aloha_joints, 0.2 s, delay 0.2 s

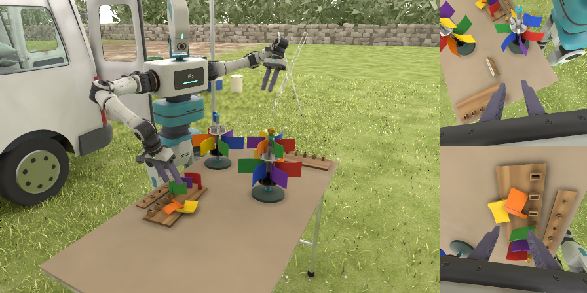R joints 102 64 -123 74 -54 66 77, 495 -407 909, 5 38 -92, -98 -15 -11, 66. L joints 115 74 -89 94 -57 104 -63, 399 341 1159, -2 -42 -91, -100 5 1, 38. Torso joints 403. Base. Camera 1439 -1085 1527, -65 66 -38, 71 70 -1
[1.999, 1.294, -1.560, 1.647, -0.989, 1.811, -1.092, 0.29, 1.772, 1.125, -2.145, 1.286, -0.951, 1.160, 1.345, 0.52, 0.403, 0.000, 0.000, 0.000]

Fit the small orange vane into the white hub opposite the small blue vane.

[1.999, 1.295, -1.560, 1.646, -0.989, 1.812, -1.093, 0.29, 1.642, 1.053, -2.150, 1.101, -0.886, 1.100, 1.438, 0.52, 0.403, 0.000, 0.000, 0.000]
